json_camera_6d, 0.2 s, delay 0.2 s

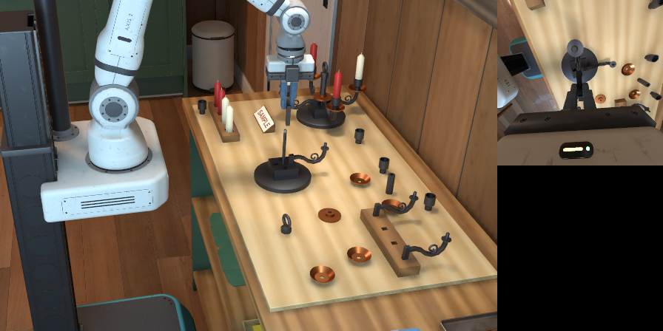R 97 -155 1738, -3 86 52, 99 -3 11, 10. Base. Camera 998, 3 -85 -52
{"arm": {"position": [0.097, -0.155, 1.738], "rotation": [-0.106, -0.518, 0.849, 0.994, -0.031, 0.105], "gripper": 0.010}, "base": [0.000, 0.000, 0.000]}

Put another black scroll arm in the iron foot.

{"arm": {"position": [0.072, -0.119, 1.792], "rotation": [-0.227, -0.519, 0.824, 0.973, -0.090, 0.211], "gripper": 0.000}, "base": [0.000, 0.000, 0.000]}
